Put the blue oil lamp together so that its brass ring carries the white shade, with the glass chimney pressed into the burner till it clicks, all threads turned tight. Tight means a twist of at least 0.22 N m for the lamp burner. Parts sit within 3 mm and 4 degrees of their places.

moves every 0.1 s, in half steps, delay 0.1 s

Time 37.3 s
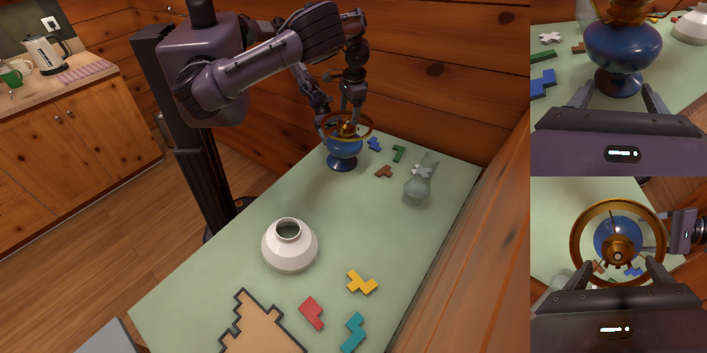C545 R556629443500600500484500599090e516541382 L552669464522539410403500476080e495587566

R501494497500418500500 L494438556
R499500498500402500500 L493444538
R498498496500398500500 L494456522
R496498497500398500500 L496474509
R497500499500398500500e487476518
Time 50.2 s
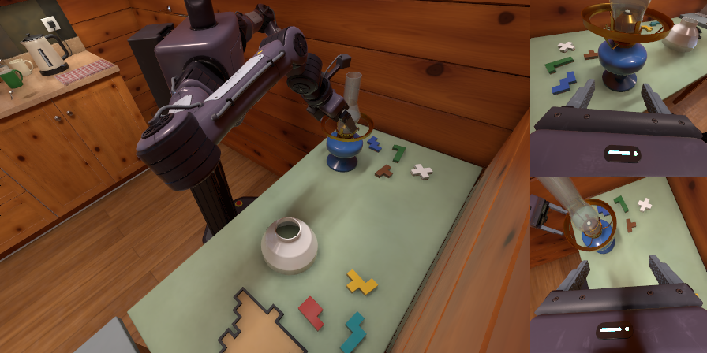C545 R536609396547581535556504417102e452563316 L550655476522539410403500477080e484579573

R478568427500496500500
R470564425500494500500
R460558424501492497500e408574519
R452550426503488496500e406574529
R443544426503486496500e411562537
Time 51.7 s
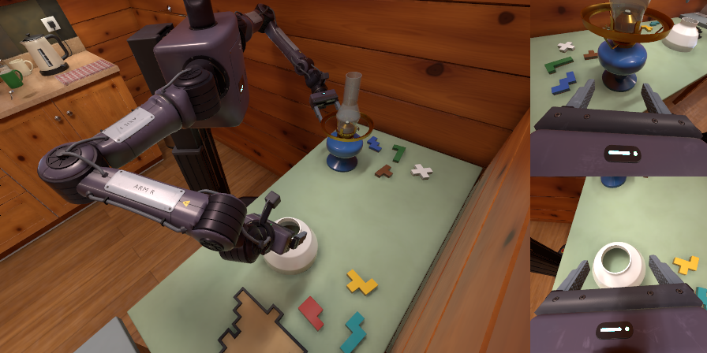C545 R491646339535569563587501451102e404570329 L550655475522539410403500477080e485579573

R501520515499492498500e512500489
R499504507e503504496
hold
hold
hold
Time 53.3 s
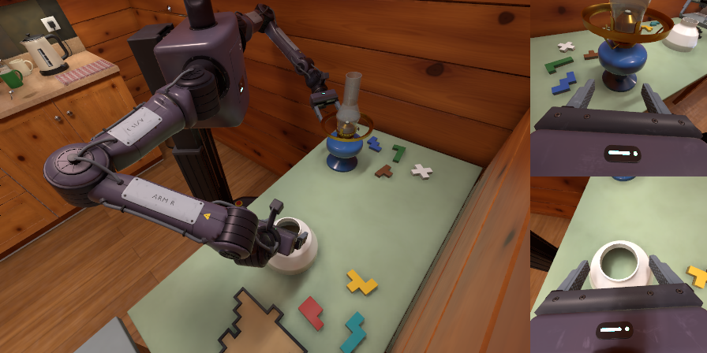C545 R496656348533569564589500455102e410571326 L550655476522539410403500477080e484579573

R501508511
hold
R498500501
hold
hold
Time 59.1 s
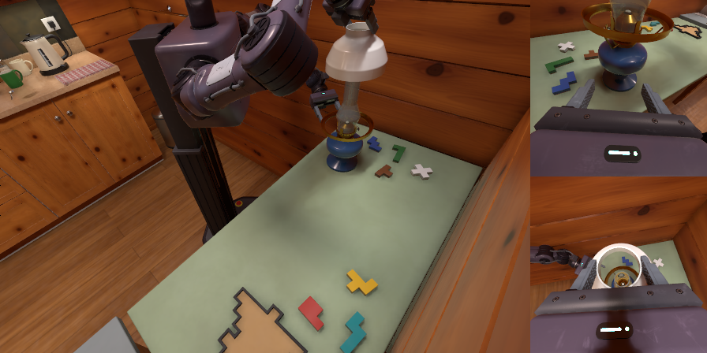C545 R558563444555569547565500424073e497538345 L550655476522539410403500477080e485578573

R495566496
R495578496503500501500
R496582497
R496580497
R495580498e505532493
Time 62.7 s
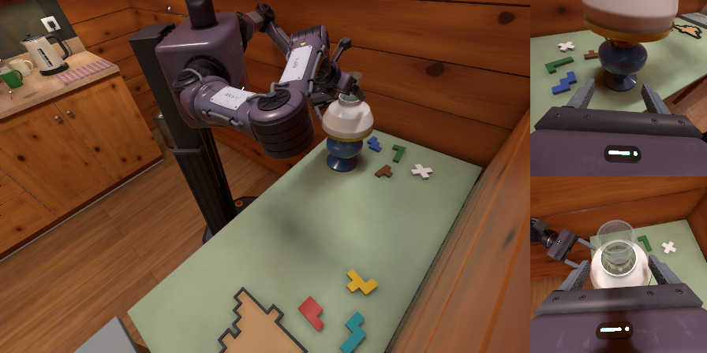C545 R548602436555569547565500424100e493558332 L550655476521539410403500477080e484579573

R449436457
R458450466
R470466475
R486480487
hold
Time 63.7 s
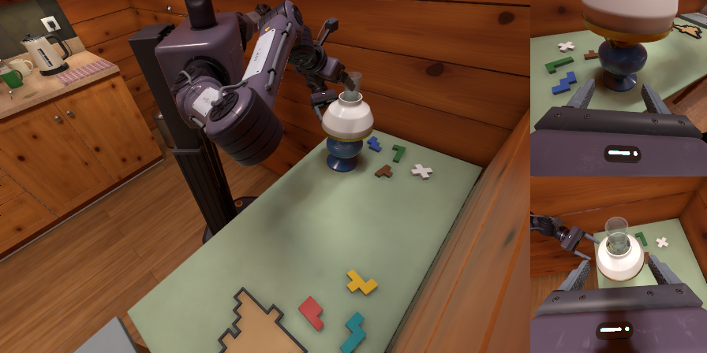C545 R541592429555569547565500424100e482554326 L550655476522539410403500477080e484579573

hold
hold
hold
hold
hold
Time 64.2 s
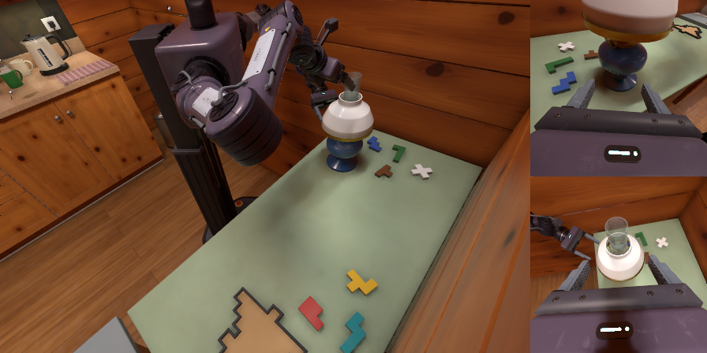C545 R541592429555569547565500424100e482554326 L550655476522539410403500477080e484579573

done
